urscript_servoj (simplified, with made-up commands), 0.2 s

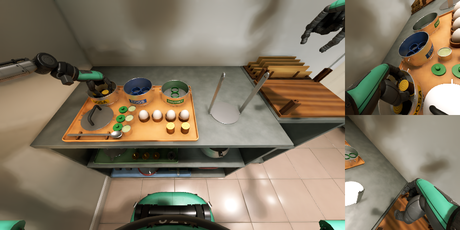R joints 105 73 -66 80 91 -82 -7, 557 -446 1099, 0 0 -100, 97 26 0, 29, tips 15 16 124, 15 77 125, 6 43 74, -10 40 66, -22 39 59. L joints 105 66 -108 81 121 -42 -43, 602 337 861, 6 -4 -100, -74 67 -7, 27, tips 15 -26 124, 24 -68 125, 6 -66 125, -9 -41 60, -21 -40 55. Torso joints 204. Base. Head 0 42. Camera 157 0 1244, 62 0 -79, 0 -100 0
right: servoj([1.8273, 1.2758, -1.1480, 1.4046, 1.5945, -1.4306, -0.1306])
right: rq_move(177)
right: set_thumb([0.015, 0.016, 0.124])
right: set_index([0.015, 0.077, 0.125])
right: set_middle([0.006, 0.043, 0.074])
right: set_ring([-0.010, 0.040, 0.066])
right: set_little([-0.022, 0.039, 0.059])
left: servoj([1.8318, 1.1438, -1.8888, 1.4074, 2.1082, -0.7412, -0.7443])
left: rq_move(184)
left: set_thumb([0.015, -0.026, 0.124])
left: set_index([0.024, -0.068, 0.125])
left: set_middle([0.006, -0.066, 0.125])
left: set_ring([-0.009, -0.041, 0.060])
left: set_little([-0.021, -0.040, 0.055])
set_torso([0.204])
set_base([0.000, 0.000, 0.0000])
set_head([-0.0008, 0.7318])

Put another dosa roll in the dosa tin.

right: servoj([1.8285, 1.2752, -1.1477, 1.4041, 1.5942, -1.4316, -0.1305])
right: set_middle([0.006, 0.043, 0.075])
right: set_little([-0.021, 0.039, 0.059])
left: servoj([1.8287, 1.1361, -1.9127, 1.3998, 2.1284, -0.7170, -0.7648])
left: rq_move(183)
left: set_thumb([0.015, -0.025, 0.124])
left: set_index([0.024, -0.069, 0.125])
left: set_middle([0.006, -0.067, 0.125])
left: set_ring([-0.010, -0.041, 0.060])
left: set_little([-0.021, -0.040, 0.056])
set_base([0.000, 0.000, -0.0001])
